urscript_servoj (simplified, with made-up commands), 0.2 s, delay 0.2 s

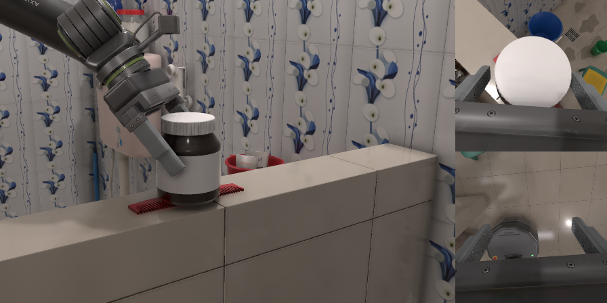R joints 48 11 68 13 -115 8, 641 -234 1019, 0 0 -100, 0 -100 0, 110. L joints -5 63 127 27 -88 -111, 438 501 1066, 49 42 -76, 65 -76 0, 110. Torso joints 836. Camera 1009 156 1244, -79 56 -26, 58 82 1
right: servoj([0.8418, 0.1949, 1.1795, 0.2333, -1.9995, 0.1403])
right: rq_move(0)
left: servoj([-0.0843, 1.0954, 2.2093, 0.4697, -1.5332, -1.9442])
left: rq_move(0)
set_torso([0.836])

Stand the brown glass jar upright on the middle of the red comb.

left: servoj([-0.0837, 1.1631, 2.2530, 0.5225, -1.5528, -1.8867])
